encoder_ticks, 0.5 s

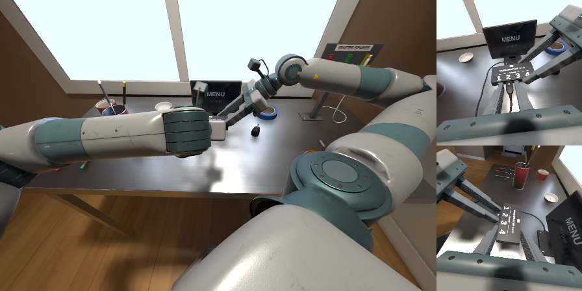R joints 80 105 -68 139 -70 51 -13, 418 -362 109, 51 52 -69, 72 -70 0, 60. L joints 92 -12 -82 121 -135 93 85, 421 -289 110, 55 -54 -64, -70 -71 0, 30. Torso joints 556. Camera 112 -59 432, 50 -47 -72, -69 -73 0
2961,3238,1274,3631,1255,2624,1899,60,3090,1913,1118,3425,509,3102,3012,30,556

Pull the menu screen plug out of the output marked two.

2961,3239,1273,3631,1258,2621,1896,50,3089,1914,1118,3426,508,3102,3013,0,556
